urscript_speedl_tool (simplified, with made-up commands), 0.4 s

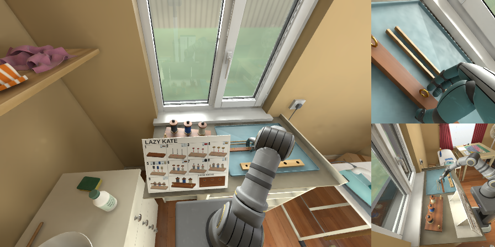R 428 695 483, 1 100 -8, -7 8 99, 33, tips 13 16 104, 18 62 106, 3 62 105. Base. Camera 717, 0 69 72, 100 0 0

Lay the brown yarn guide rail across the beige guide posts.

speedl(in_tool([0.001, 0.000, 0.001, 0.01, 0.01, 0.00]), a=5)
rq_move(169)
set_thumb([0.000, 0.011, 0.000])
set_index([0.000, -0.011, 0.002])
set_middle([0.000, -0.010, 0.000])
set_base([0.000, 0.000, 0.000])
